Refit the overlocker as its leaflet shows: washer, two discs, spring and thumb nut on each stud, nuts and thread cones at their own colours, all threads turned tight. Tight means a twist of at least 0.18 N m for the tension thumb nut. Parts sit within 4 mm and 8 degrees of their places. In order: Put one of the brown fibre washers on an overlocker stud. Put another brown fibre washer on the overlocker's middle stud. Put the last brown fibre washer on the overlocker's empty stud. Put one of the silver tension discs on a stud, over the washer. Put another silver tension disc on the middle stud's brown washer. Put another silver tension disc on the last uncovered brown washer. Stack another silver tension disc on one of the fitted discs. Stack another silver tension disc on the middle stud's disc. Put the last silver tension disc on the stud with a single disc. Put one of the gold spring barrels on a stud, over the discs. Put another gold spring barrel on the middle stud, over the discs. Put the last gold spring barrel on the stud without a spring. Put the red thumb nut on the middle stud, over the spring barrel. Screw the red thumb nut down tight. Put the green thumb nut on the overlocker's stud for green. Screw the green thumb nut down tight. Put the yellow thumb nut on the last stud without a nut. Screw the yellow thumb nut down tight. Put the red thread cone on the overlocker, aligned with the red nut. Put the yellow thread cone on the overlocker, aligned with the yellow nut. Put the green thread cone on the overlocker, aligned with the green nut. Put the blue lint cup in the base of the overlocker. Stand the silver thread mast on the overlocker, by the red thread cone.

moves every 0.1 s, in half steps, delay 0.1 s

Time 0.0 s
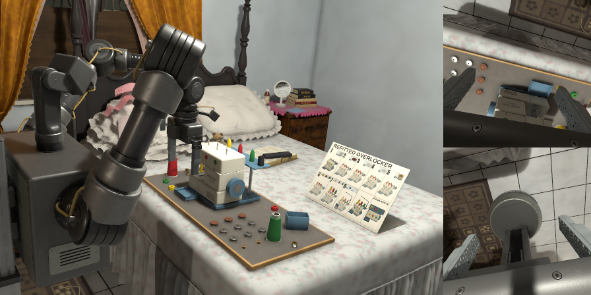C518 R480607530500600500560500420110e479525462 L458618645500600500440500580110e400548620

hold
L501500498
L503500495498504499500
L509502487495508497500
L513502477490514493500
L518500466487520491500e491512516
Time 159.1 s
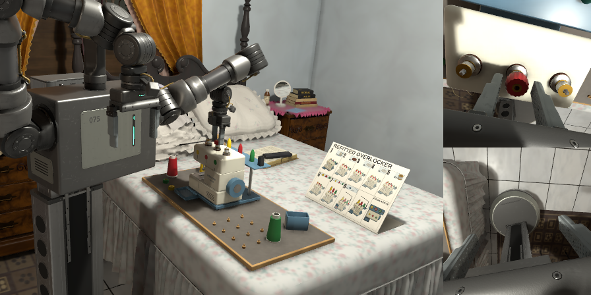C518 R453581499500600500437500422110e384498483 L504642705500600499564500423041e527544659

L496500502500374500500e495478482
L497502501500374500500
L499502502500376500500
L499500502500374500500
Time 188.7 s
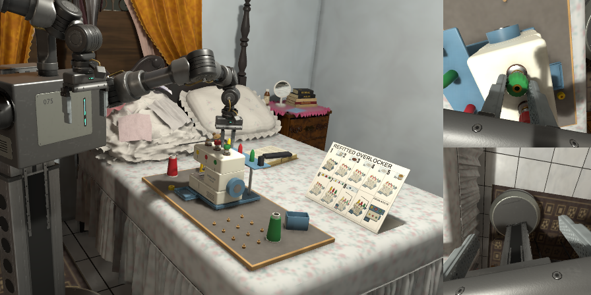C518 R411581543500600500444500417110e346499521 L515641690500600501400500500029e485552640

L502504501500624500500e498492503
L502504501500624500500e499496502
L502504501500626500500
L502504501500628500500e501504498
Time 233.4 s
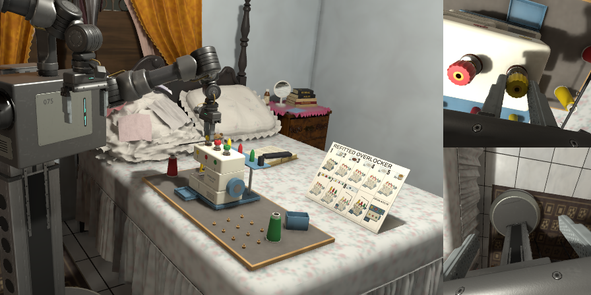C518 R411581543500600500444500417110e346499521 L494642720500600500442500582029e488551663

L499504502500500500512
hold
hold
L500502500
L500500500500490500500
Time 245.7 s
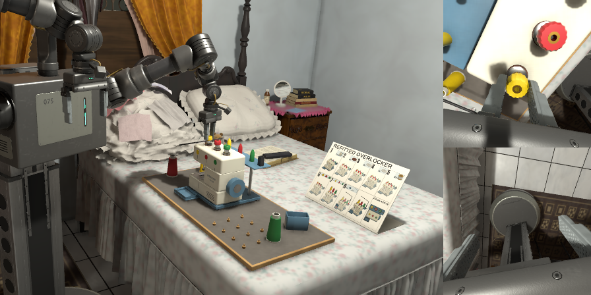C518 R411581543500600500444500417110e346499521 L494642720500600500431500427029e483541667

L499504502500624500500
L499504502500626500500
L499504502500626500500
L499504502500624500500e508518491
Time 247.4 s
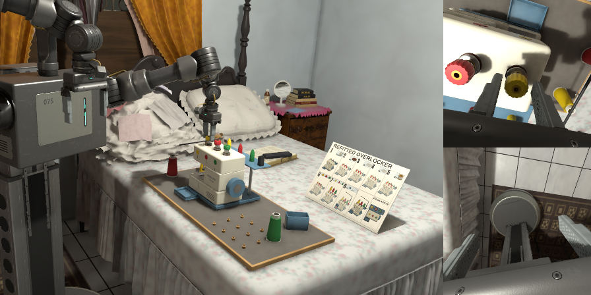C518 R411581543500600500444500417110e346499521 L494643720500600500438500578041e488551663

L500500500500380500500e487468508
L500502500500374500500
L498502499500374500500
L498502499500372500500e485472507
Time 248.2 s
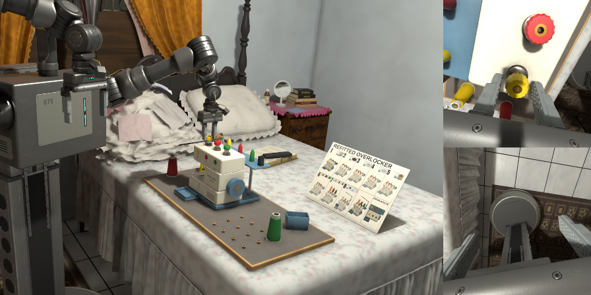C518 R411581543500600500444500417110e346499521 L494643720500600500439500420041e483541668

L500502500500372500500
L498502499500372500500
L498502499500374500500
L500500500500372500500e480472518
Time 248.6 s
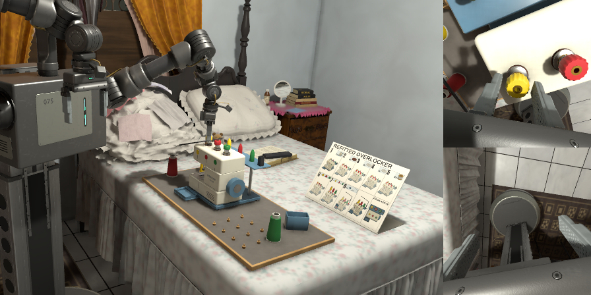C518 R411581543500600500444500417110e346499521 L494643720500600500513500401041e481538670

L500500500500372500500
L500502500500372500500
L500502500500374500500e480476518
L501502498500382500481
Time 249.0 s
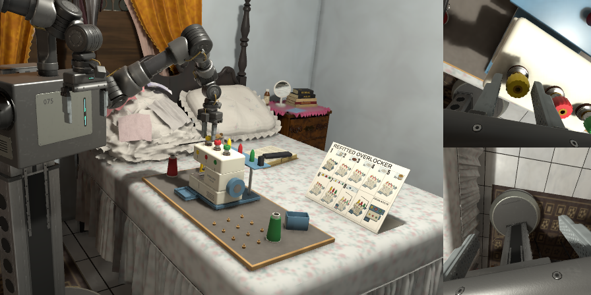C518 R411581543500600500444500417110e346499521 L494643720500600499585499447041e478533674

L501502498499420502500
L498502499
hold
hold
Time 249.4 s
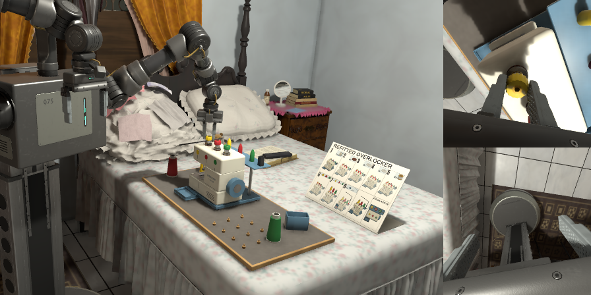C518 R411581543500600500444500417110e346499521 L494643720500600499600500490029e475531676

hold
L500502500502508501492
L500502500500546500500
L500502500500590500500e509508484
L500502500501616498500
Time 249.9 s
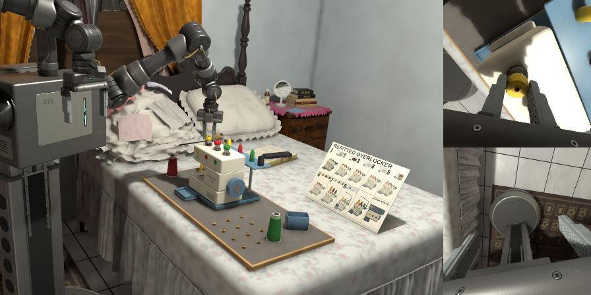C518 R411581543500600500444500417110e346499521 L494643720500600499598500479029e476531676

L500502500501620498500
L500502500501620498500e514516480
L500502500501622498500
L500502500500620500500
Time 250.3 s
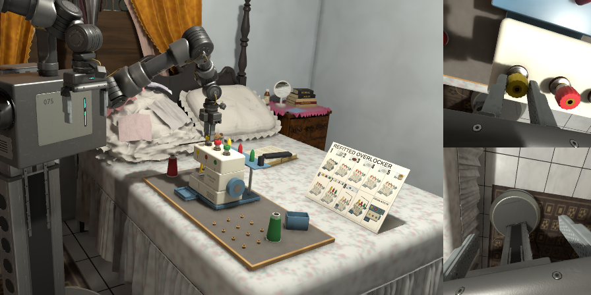C518 R411581543500600500444500417110e346499521 L494643720500600500542500409029e480536671

L500502500500620500500
L500502500500620500500e510516485
L499502502500620500500
L499502502500622500500
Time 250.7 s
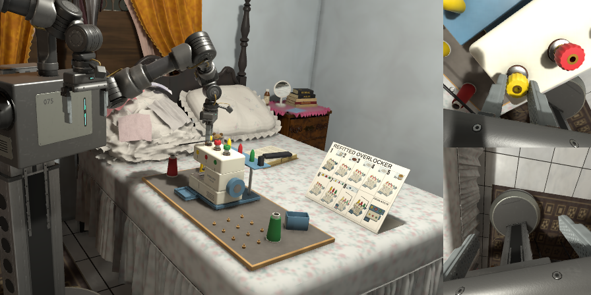C518 R411581543500600500444500417110e346499521 L494643720499600500471500404029e482540668

L499502502500622500500
L500502500500622500500e510518490
L500502500500620500500
L500502500498622499500
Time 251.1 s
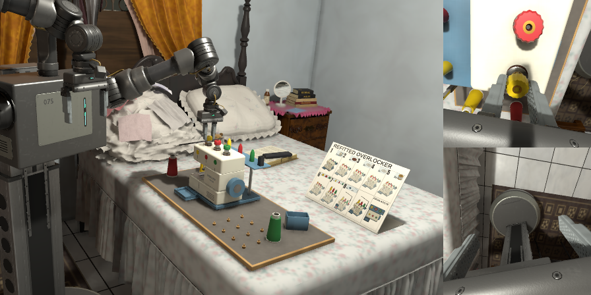C518 R411581543500600500444500417110e346499521 L494643720500600500405500468029e485545665

L500502500498614499500
L500502500500576500500
hold
L500502500500510500500
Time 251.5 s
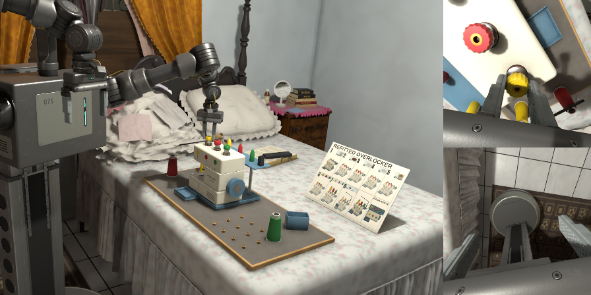C518 R411581543500600500444500417110e346499521 L494643720500600500405500530029e487549664

hold
hold
L500502500500502500514
hold
hold
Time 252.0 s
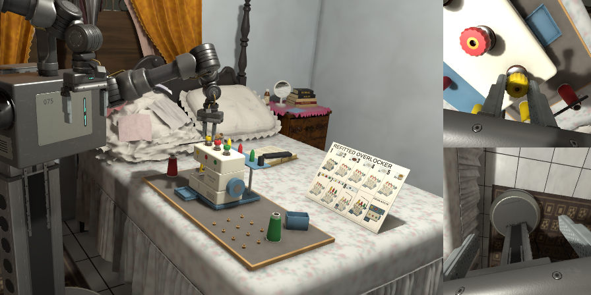C518 R411581543500600500444500417110e346499521 L494643720500600500405500531029e487549664

hold
hold
hold
L497496501e494486501
L497484501e490478500
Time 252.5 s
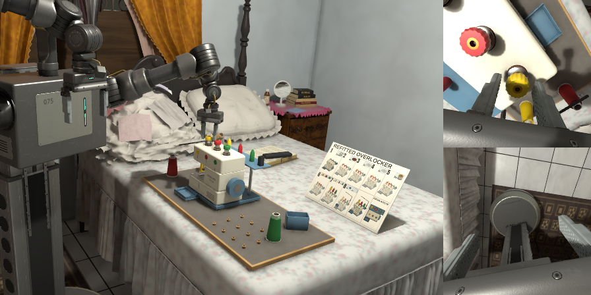C518 R411581543500600500444500417110e346499521 L494643720500600500405500532043e487548664

L494466505500486500500
L483446518500460500500
L465458537500438500500
L442496560500432500500
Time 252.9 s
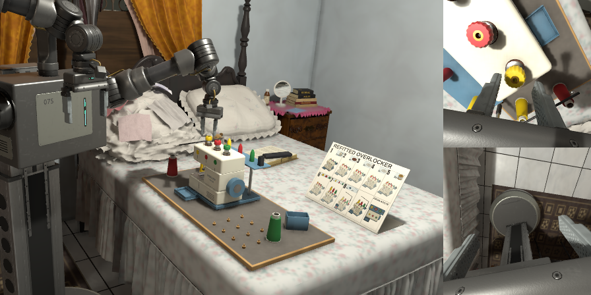C518 R411581543500600500444500417110e346499521 L492635722500600500401500515043e483541666

L428534577500434500500
L425552584500436500500e493514592
L425556582500438500500
L424552579500440500500
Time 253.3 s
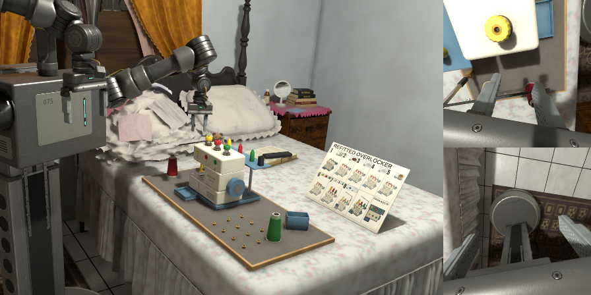C518 R411581543500600500444500417110e346499521 L480639735500600500403500475043e482543679

L421550579502440501500
L423552581502438501500
L426552580500440500500
L426552580500440500500
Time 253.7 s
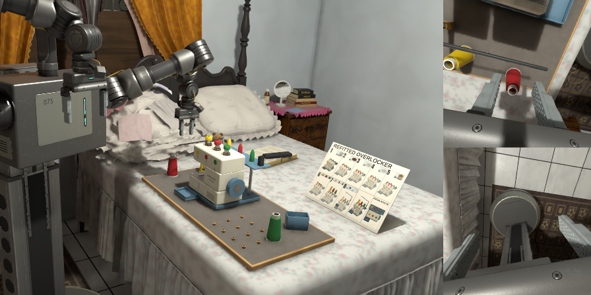C518 R411581543500600500444500417110e346499521 L464649751499600500423500437043e479549699

L434562571500440500500
L447580556503436499500
L466586535503446499500
L485578514502462501500e477530540
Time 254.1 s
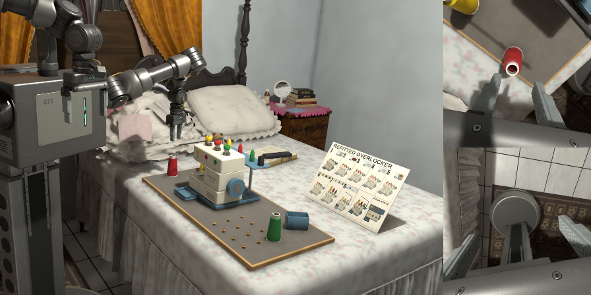C518 R411581543500600500444500417110e346499521 L451662765500600499456499410043e471558718

L498554503500482500500e488518521
L501526498e498508506
Le501498498
hold
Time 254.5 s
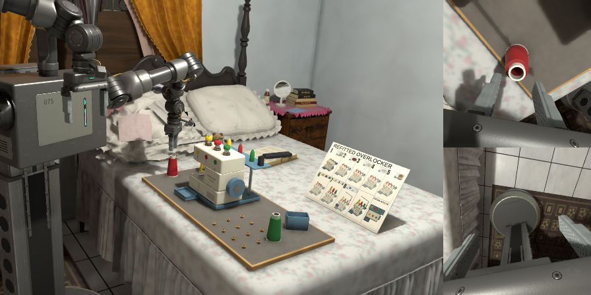C518 R411581543500600500444500417110e346499521 L449673767500600500473499404043e468564724

hold
L502528501500498500500
L502552501
L501560503
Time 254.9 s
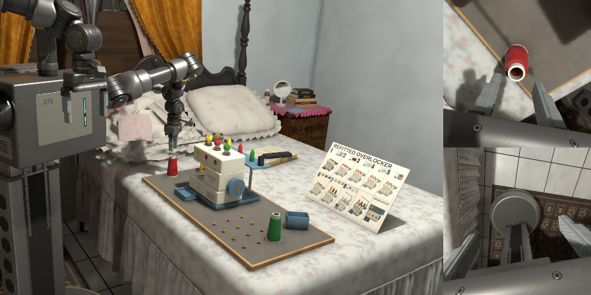C518 R411581543500600500444500417110e346499521 L449676767500600500473500404043e467566726

L501548503
L500530500
hold
hold
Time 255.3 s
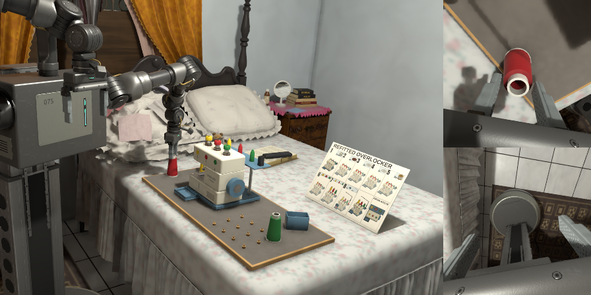C518 R411581543500600500444500417110e346499521 L449685768500600500473500404043e465570728

L498500499502500501460
L500502500500500500460
L500502500500500500460
L500502500500500500465
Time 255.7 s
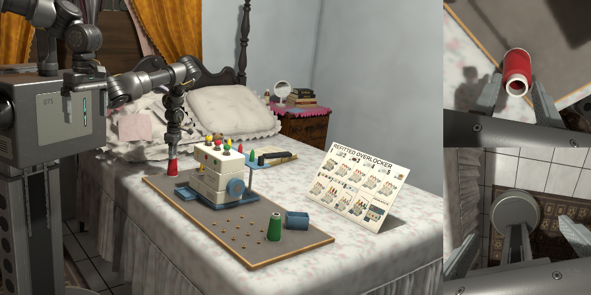C518 R411581543500600500444500417110e346499521 L449685767500600500473500404028e465570728

hold
hold
L500500500
L500494500
L500482500
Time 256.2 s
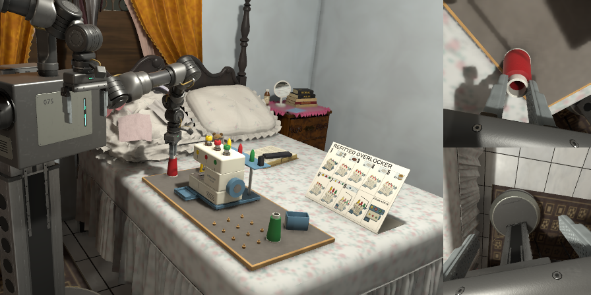C518 R411581543500600500444500417110e346499521 L449684767500600500473500404026e465570728

L500454500
L500426500
L498404499
L499392497
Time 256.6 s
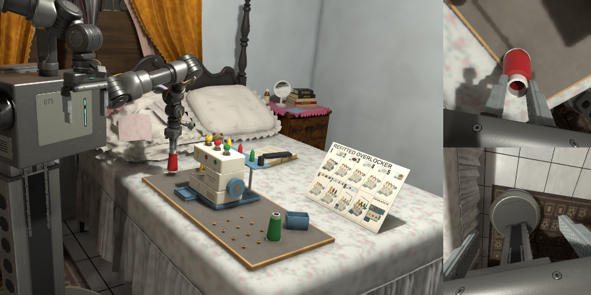C518 R411581543500600500444500417110e346499521 L449673768500600500473500404026e468563723

L502386497
L508386496
L518388491e502430455
L530394484
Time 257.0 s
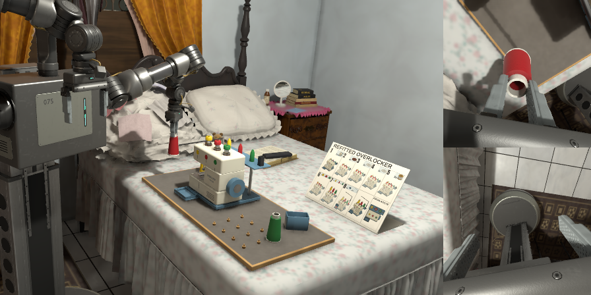C518 R411581543500600500444500417110e346499521 L450650767500600500473500404026e470550714

L546402476
L561412467
L576426460
L587442455
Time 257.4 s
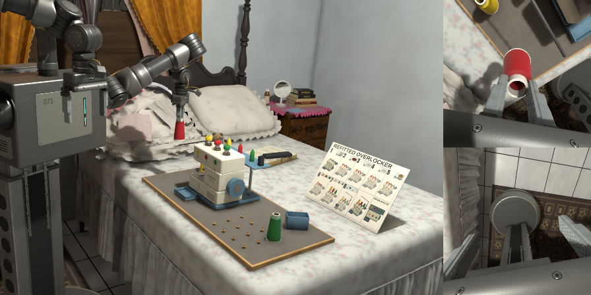C518 R411581543500600500444500417110e346499521 L461631761500600500474500404026e472539702

L594458451
L598470449
L599478447
L602482446
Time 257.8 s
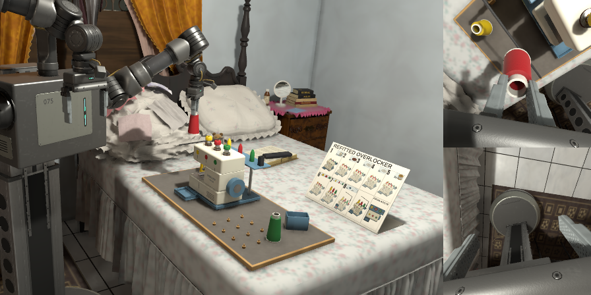C518 R411581543500600500444500417110e346499521 L477623753499600500474500404026e473535693

L602484446
L601484445
L602482446e496488481
L601482448e495490489
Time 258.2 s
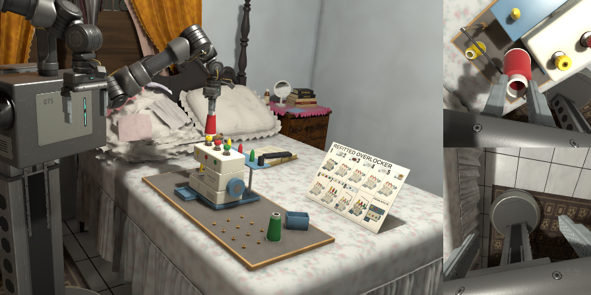C518 R411581543500600500444500417110e346499521 L498619742499600500474500404026e475534685

L601482448
L601482448
L599488447
L592498451
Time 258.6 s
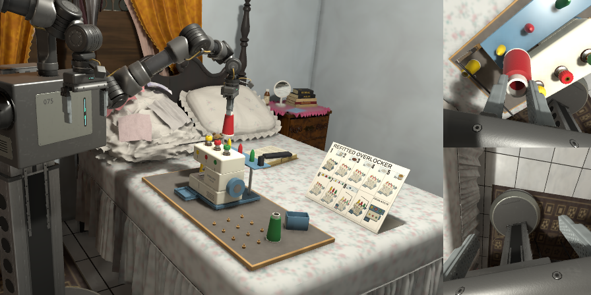C518 R411581543500600500444500417110e346499521 L518615732499600500474500404026e475534684

L559522467
L523542487
L501538498
hold
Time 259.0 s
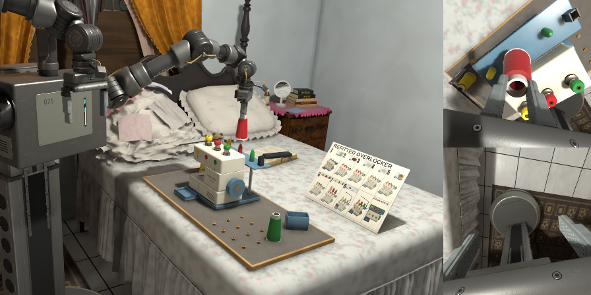C518 R411581543500600500444500417110e346499521 L531618725499600500474500404026e478539686

hold
hold
hold
hold
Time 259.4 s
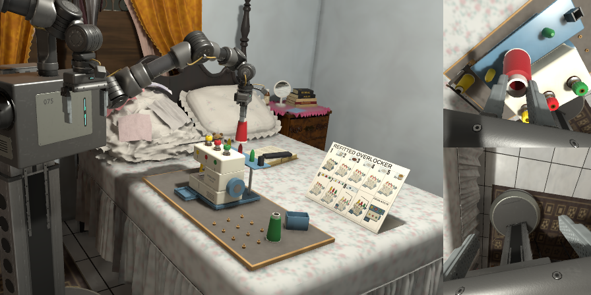C518 R411581543500600500444500417110e346499521 L531620725500600500474500404026e479540686

L500524500
L502544501
L499560502
L500562500
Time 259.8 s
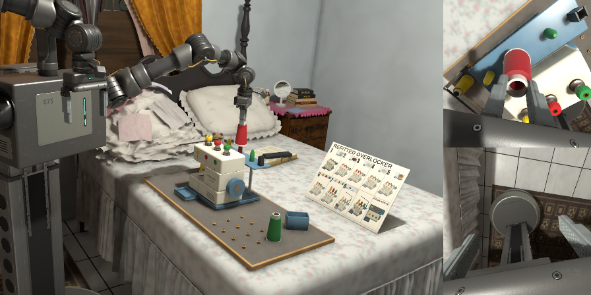C518 R411581543500600500444500417110e346499521 L531626725500600500474500404026e480542685

L500558500
L500548500
L497530501
hold
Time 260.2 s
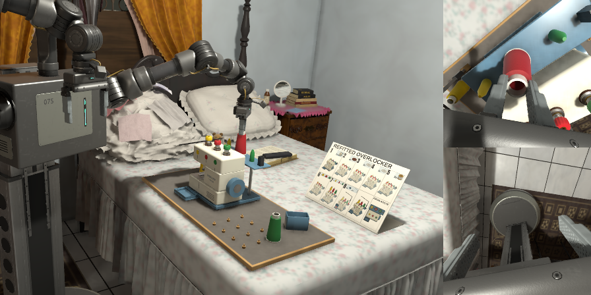C518 R411581543500600500444500417110e346499521 L531637725500600500474500404026e484549684

hold
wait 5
L498500499
hold
hold
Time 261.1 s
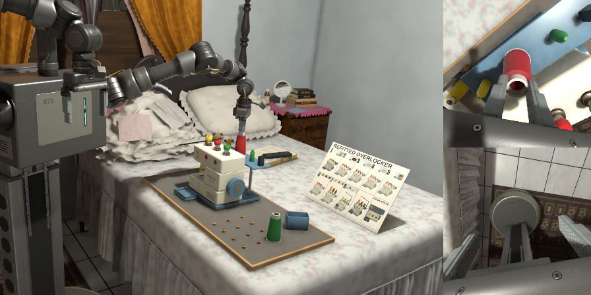C518 R411581543500600500444500417110e346499521 L531637725500600500474500404026e484549684

L500500500
hold
L500502500498500499516
hold
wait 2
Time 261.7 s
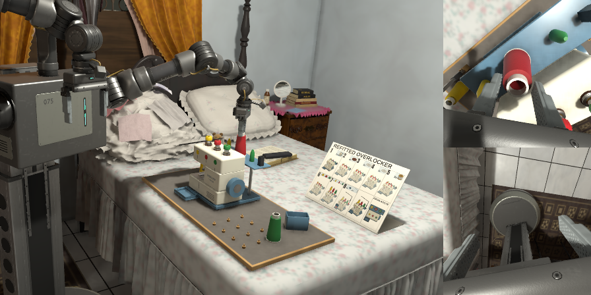C518 R411581543500600500444500417110e346499521 L531637725500600499474499404042e484549685

L498494499
L498484499
L493466507
L485446521500496500500
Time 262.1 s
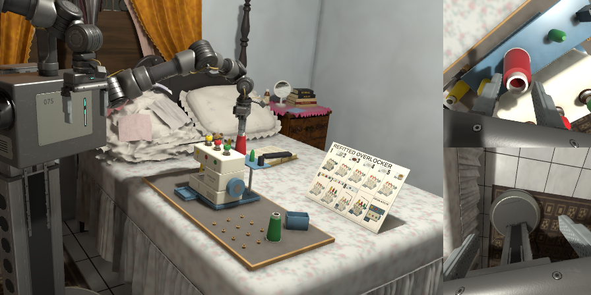C518 R411581543500600500444500417110e346499521 L531635725500600499474500404042e484548685

L469456545502494501500
L451496571502494501500
L440534587500494500500
L438548594500494500500
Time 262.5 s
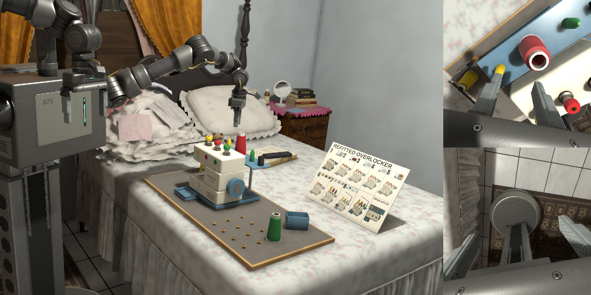C518 R410581543500600500444500417110e346499521 L522630738500600500478500403042e480545692

L439548592500494500500
L437548592500494500500
L435546591500494500500
L435546591500494500500
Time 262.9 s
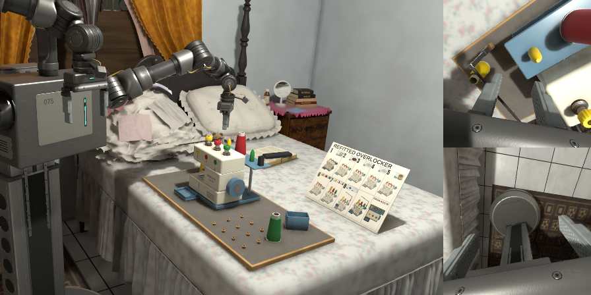C518 R411581543500600500444500417110e346499521 L511638754500600500481500402042e478550701

L438548591500494500500
L438550591502494501500
L439552589502494501500
L441556586500494500500
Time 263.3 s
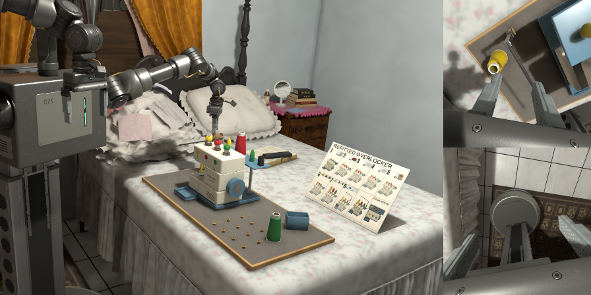C518 R411581543500600500444500417110e346499521 L499648773500600500485500401042e472558716

L453572569501494498500
L471594543501494498500
L486598520
L497584505502496501500
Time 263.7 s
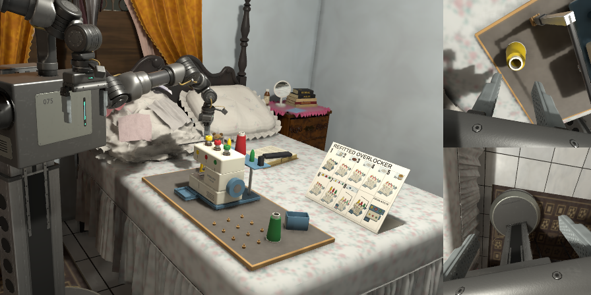C518 R410581543500600500444500417110e346499521 L490664785500600499489499401042e464570729

L500556500
L500526500
hold
hold
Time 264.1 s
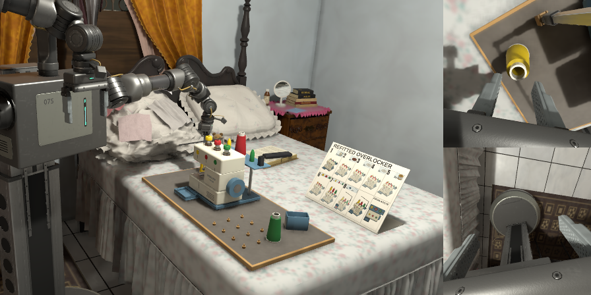C518 R411581543500600500444500417110e346499521 L490673785500600500491500400042e463578732

hold
hold
hold
L501528498
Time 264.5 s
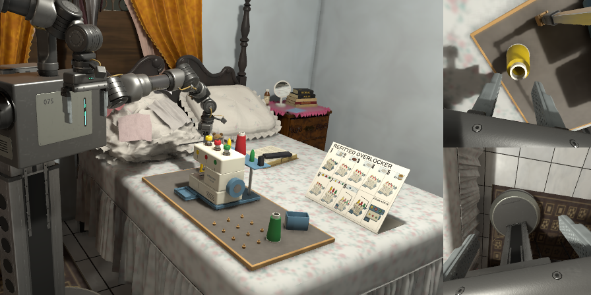C518 R411581543500600500444500417110e346499521 L490673785500600500491500400042e463578732

L502552497
L502560497
L501550498
L501530498
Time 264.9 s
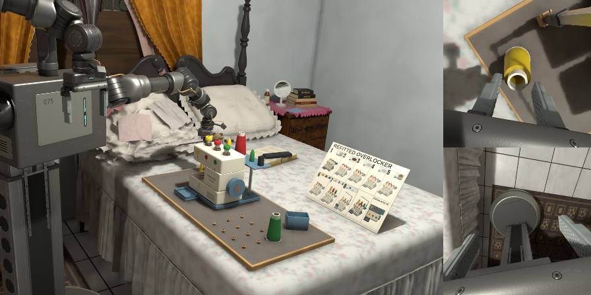C518 R411581543500600500444500417110e346499521 L490683785499600500491500400042e462583733

L500512500501500498500
hold
L500502500500500500460
L500504500500500500460
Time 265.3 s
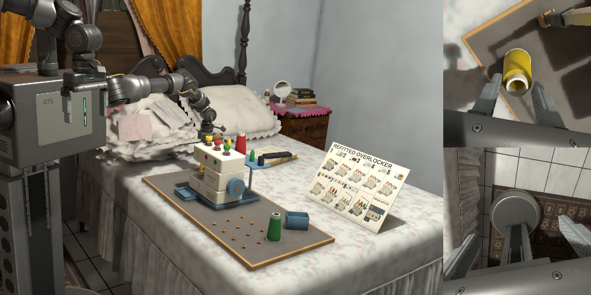C518 R411581543500600500444500417110e346499521 L490684785500600500491500400042e462584733

L500504500500500500460
L500502500500500500460
hold
hold
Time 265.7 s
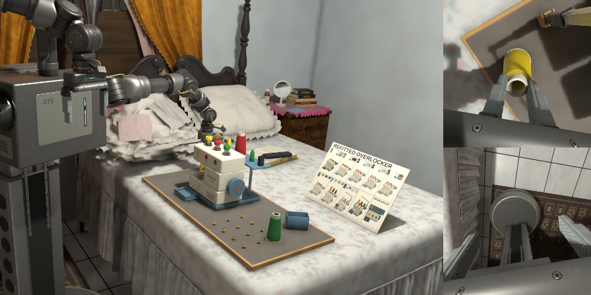C518 R411581543500600500444500417110e346499521 L490684785500600500491500400027e462584733

hold
L500494500
L500484500
L501458498
L500432500
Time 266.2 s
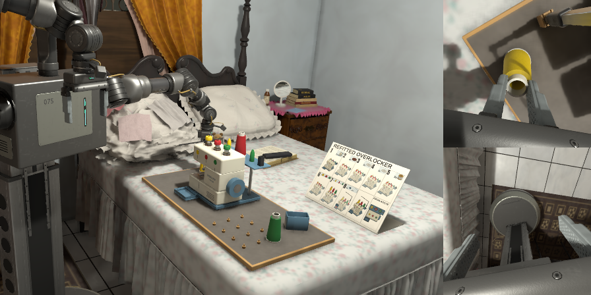C518 R411581543500600500444500417110e346499521 L490682785500600500491500400027e463583733

L501408498
L500396500e502430487
L500390500e496426488
L498390499
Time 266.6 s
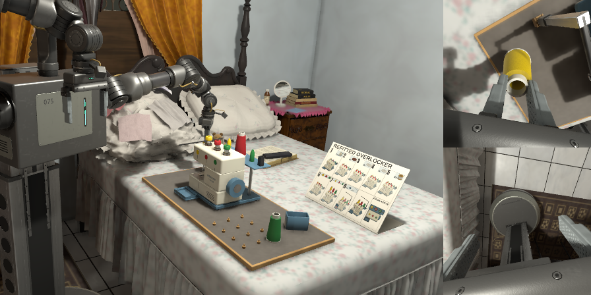C518 R411581543500600500444500417110e346499521 L491663785500600500491500400027e465573730

L499392497
L503392495
L510394485
L518400471
